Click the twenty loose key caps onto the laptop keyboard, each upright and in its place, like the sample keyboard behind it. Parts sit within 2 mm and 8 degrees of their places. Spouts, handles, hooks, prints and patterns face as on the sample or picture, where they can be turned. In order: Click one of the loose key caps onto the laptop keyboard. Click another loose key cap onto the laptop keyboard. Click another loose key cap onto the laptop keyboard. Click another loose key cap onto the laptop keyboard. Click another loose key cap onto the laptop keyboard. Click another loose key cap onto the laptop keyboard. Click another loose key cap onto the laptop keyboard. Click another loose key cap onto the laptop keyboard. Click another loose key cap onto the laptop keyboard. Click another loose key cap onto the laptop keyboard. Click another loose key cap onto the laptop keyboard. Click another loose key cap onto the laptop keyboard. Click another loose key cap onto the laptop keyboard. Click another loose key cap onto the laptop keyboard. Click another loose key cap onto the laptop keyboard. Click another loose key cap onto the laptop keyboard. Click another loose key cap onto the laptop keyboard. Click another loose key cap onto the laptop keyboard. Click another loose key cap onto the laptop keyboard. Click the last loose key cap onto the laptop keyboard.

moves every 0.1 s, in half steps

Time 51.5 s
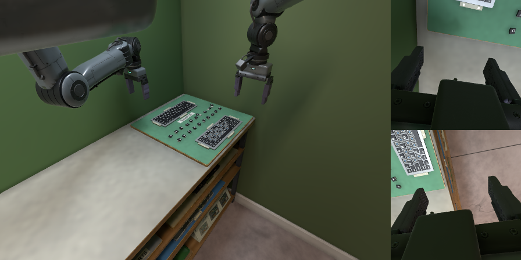C535 R551581416500600500580500440094e564486349 L434601463500600500580500440094e412554376

hold
B502497504
B506488515
B512475529
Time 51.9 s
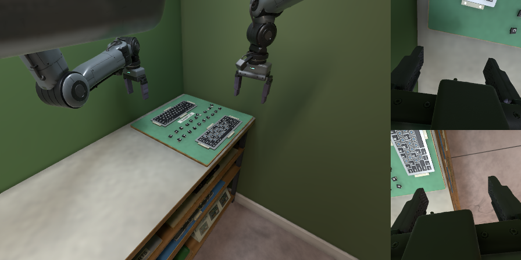C535 R551581418500600500582500443094e565486351 L433601462500600500582500443094e413554375

B519464543
B525456553
B528450561
B530447565
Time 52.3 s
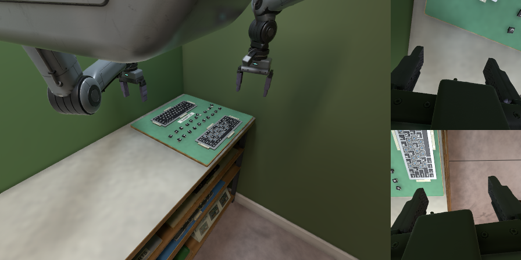C535 R556581431500600500590500457094e579486366 L432601455500600500590500457094e426554366

B530447565
B528449562
B525455555
B520463546
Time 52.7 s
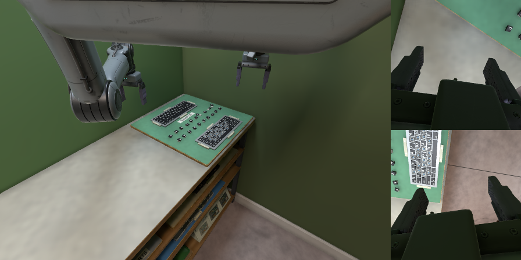C535 R558581446500600500597500474094e593486386 L432601446500600500597500474094e442554358

B515473534
B508485519
B503495507
B501498507
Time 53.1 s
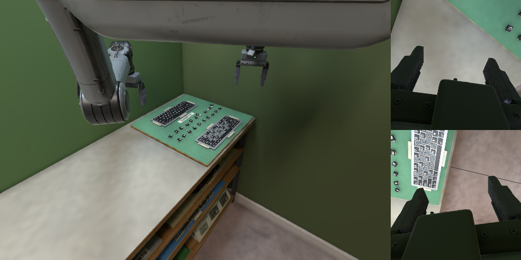C535 R557581450500600500598500480094e597486395 L432601444500600500598500480094e448554356

B502497516
B504494528
B506490538
B507488547
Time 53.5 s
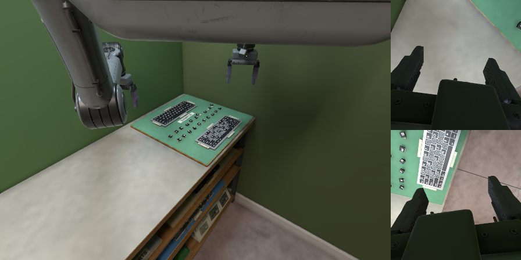C535 R548581455500600500599500489094e593486402 L423601438500600500599500489094e448554352

B509486555
B510485562
B511483568
B512482572
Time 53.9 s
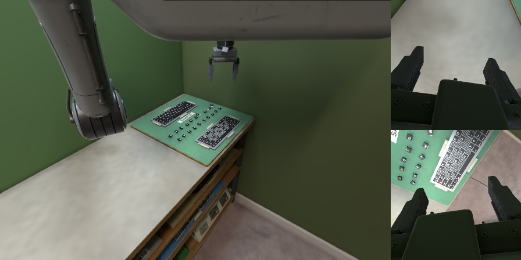C535 R528581463500600500600500509094e583486419 L409601422500600500600500509094e450554343

B513482576
B513481578
B513481579
B513481578
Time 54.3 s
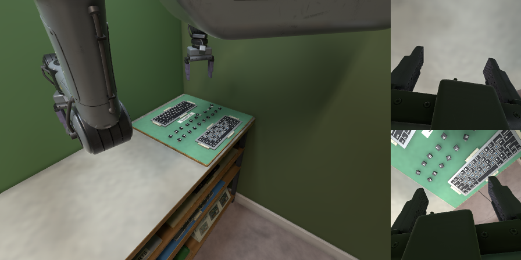C535 R502581468500600500595500532094e566486438 L396601399500600500595500532094e455554333

B513482576
B512483573
B511484568
B510485562
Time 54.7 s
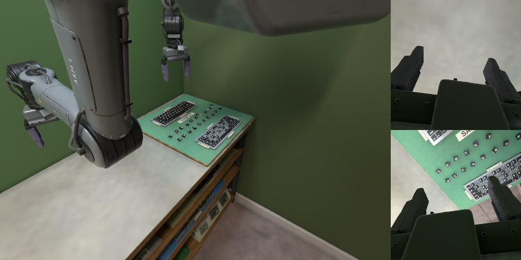C535 R477581467500600500585500552094e546486452 L389601377500600500585500552094e461554324

B509487554
B508489547
B506491538
B504493529
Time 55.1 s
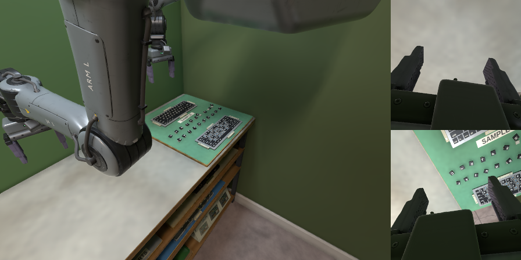C535 R462581463500600500578500563094e531486458 L387601362500600500578500563094e466554319

B503495519
hold
hold
hold
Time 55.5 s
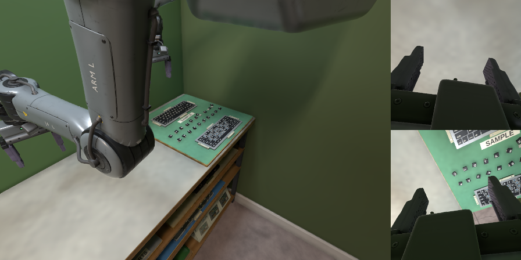C535 R460581463500600500576500565094e528486460 L387601360500600500576500565094e468554318

hold
hold
R511506504500496500460
R523514511500492500460
R543530519500490500460
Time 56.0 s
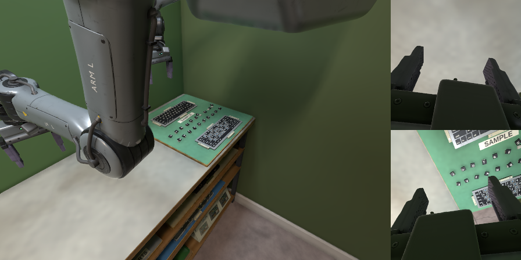C535 R462583463500600500574500567094e530487461 L387601360500600500576500565094e467554318

R557546525500490500500
R568560529500490500460
R573566531500490500460
R576570532500490500461
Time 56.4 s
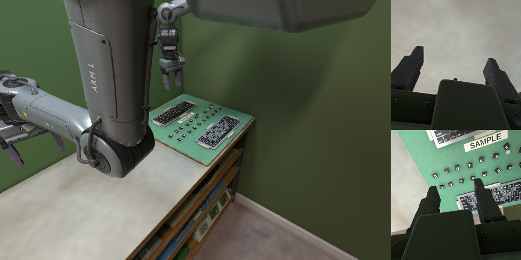C535 R477595470500600500569500573047e541492466 L387601360500600500576500565094e467554318

R573572531500490500500e548524512
R564568526500490500500e539520507
R554560523500490500500
R540546518500490500500
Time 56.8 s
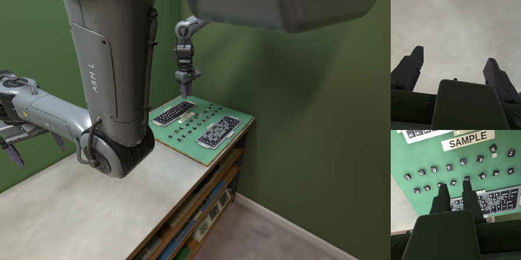C535 R491610476500600500563500578022e550497467 L387601360500600500576500565094e467554318

R527532514500490500500
R512516507
hold
hold
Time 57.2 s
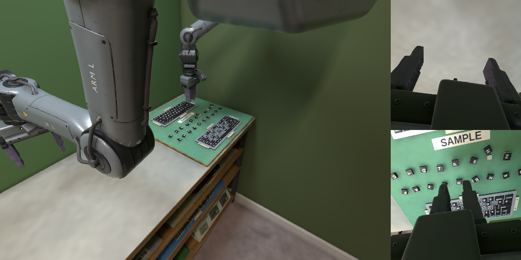C535 R495614477500600500559500580022e552499467 L387601360500600500576500565094e467554318

R500500500
hold
Re512516496
R497500499e520534490
R500502500500500500500e523540489
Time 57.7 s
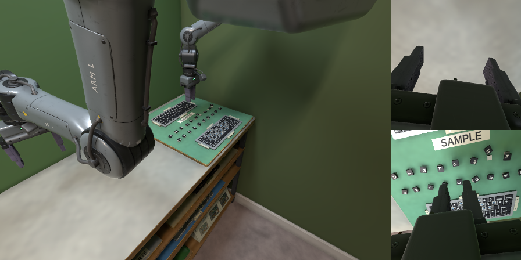C535 R494614477500600500560500580022e554503466 L387601360500600500576500565094e467554318

R500500500e522542487
Re521542483
Re517540480
Re514540480
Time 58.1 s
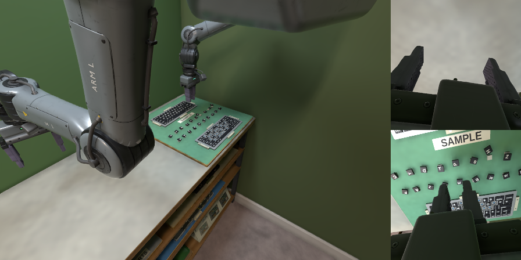C535 R494614478500600500559500580022e558512463 L387601360500600500576500565094e467554318

Re514540478
Re511540477
Re509538473
Re506538472
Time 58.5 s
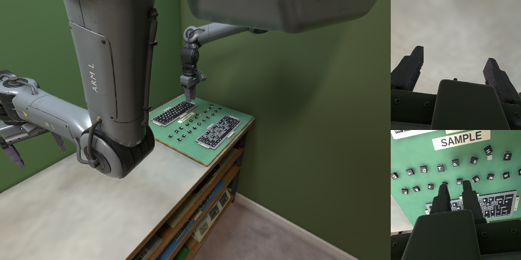C535 R494614477500600500559500580022e561521458 L387601360500600500576500565094e467554318

Re504536471
Re503536470
Re501536466
Re498534465
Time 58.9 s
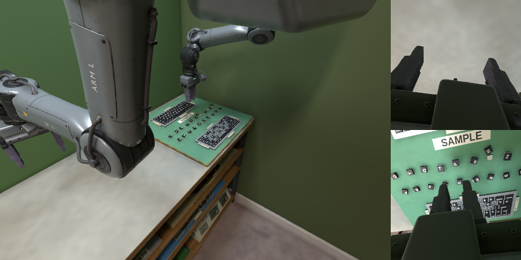C535 R494614477500600500559500580022e561529451 L387601360500600500576500565094e467554318

Re496534464
Re495532462
Re494530461
Re492528461
